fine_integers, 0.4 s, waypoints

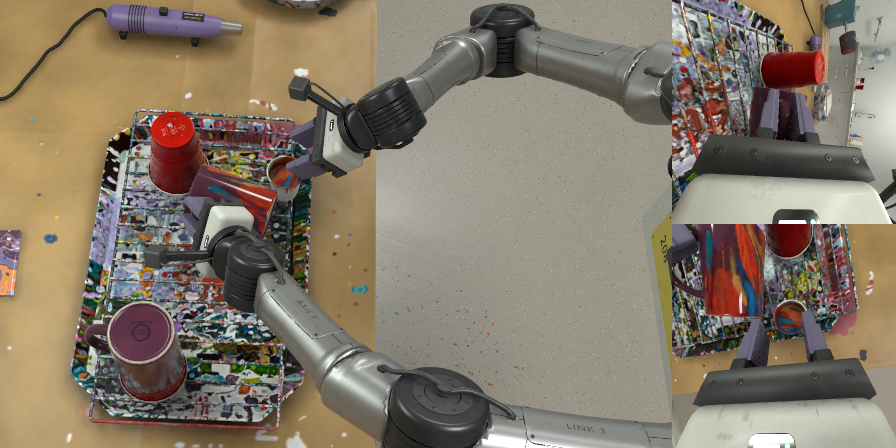R 557 -246 156, 65 -4 -75, -6 -100 0, 43. L 699 -142 152, 50 -73 -47, -22 -63 75, 15. Camera 585 433 1275, -6 -45 -89, -100 -2 8
55720,-24587,15620,29251,-839,10932,4260,69919,-14200,15236,21340,394,7049,1550

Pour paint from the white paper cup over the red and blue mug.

53820,-24829,12911,29065,-1229,11129,8010,67851,-12624,16317,20416,2884,7687,40
